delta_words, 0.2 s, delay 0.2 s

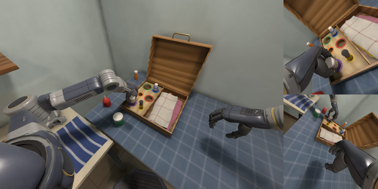R 302 369 169, 0 100 0, -69 0 72, 41, tips 15 19 124, 21 75 125, 4 75 125, -13 75 122, -27 78 109. L -58 455 405, 0 100 0, -53 0 -85, 33, tips 14 -21 124, 21 -69 126, 4 -69 125, -13 -63 121, -28 -65 110. Base. Head 11 46. Camera 532, 0 72 70, 100 0 0

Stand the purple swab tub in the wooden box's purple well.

R right 0 open 1t500500500i500500500m500500500r500500500l500500500 L down 10 close 15t501486497i499510498m500505498r500500500l500500500 B500500500
